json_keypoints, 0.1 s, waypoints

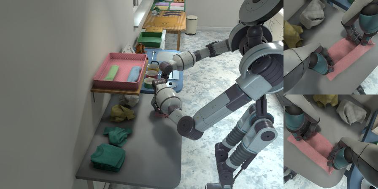R 504 -334 783, -56 6 -82, 82 7 -56, 0, tips 23 49 154, 30 69 155, 6 67 154. L 523 -171 777, -57 8 -82, -78 26 56, 0, tips 21 -48 154, 30 -68 155, 5 -64 155. Base. Camera 456 1285 1892, 13 -82 -56, -99 -15 -1
{"right": {"points": [572.2, -341.2, 882.2, 496.2, -334.5, 789.0, 512.7, -333.1, 777.8], "thumb": [22.7, 48.6, 153.9], "index": [30.0, 69.5, 154.8], "middle": [6.2, 67.3, 154.4]}, "left": {"points": [591.1, -179.8, 876.0, 515.3, -168.1, 783.1, 531.0, -173.3, 771.8], "thumb": [21.4, -48.2, 153.9], "index": [30.2, -68.5, 154.8], "middle": [5.4, -64.5, 154.6]}, "base": [0.0, 0.0, 0.000]}

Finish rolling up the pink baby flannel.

{"right": {"points": [559.6, -338.5, 889.0, 499.3, -333.8, 784.9, 517.4, -332.5, 776.4], "thumb": [22.1, 59.1, 150.9], "index": [29.6, 63.7, 153.0], "middle": [6.3, 65.4, 153.3]}, "left": {"points": [577.6, -177.9, 882.9, 517.6, -168.2, 778.9, 534.9, -173.7, 770.3], "thumb": [22.0, -59.6, 150.3], "index": [29.6, -62.1, 152.3], "middle": [5.8, -62.8, 153.5]}, "base": [0.3, 0.2, 0.000]}
